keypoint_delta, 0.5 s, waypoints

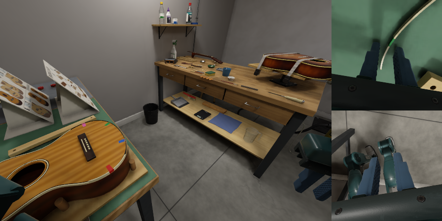R 302 285 130, 1 100 1, 88 0 -47, 22. L -699 432 285, 0 100 0, 47 0 88, 22. Base. Camera 450, 0 56 83, 100 0 0

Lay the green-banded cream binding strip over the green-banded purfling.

R500500500 L500500500490500480510500519 B500500500
